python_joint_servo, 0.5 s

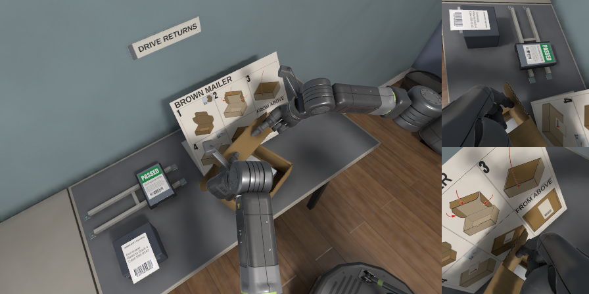R joints 107 25 -76 72 71 -83 141, 697 -92 1015, 45 65 -61, 28 -75 -60, 60, tips 18 -7 124, 15 93 126, 6 44 67, -10 41 59, -22 41 53. L joints 110 24 -81 71 75 -81 141, 697 88 1014, 44 -65 -62, -29 -75 59, 66, tips 16 10 124, 15 -99 126, 6 -44 74, -10 -40 66, -22 -39 60. Torso joints 179. Base. Camera 435 330 1644, 41 -39 -82, -77 -64 -8
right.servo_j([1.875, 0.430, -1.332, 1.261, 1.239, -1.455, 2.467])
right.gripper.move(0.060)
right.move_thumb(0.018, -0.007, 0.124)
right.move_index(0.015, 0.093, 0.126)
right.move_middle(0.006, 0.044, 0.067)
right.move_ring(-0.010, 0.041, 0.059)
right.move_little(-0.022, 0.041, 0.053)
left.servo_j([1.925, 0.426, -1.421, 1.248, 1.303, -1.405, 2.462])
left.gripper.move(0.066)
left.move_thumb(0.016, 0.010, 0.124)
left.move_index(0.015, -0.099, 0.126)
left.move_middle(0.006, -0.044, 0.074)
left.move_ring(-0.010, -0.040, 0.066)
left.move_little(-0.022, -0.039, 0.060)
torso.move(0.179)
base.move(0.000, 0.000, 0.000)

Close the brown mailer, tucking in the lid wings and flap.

right.servo_j([1.965, 0.380, -1.495, 1.320, 1.051, -1.614, 2.556])
right.gripper.move(0.062)
right.move_thumb(0.015, -0.005, 0.124)
right.move_index(0.015, 0.099, 0.126)
right.move_middle(0.006, 0.043, 0.074)
right.move_ring(-0.010, 0.041, 0.064)
right.move_little(-0.021, 0.038, 0.059)
left.servo_j([2.005, 0.374, -1.562, 1.310, 1.104, -1.567, 2.559])
left.gripper.move(0.042)
left.move_thumb(0.015, 0.000, 0.126)
left.move_index(0.015, -0.092, 0.127)
left.move_middle(0.006, -0.044, 0.072)
left.move_ring(-0.010, -0.041, 0.063)
left.move_little(-0.021, -0.039, 0.057)
torso.move(0.180)
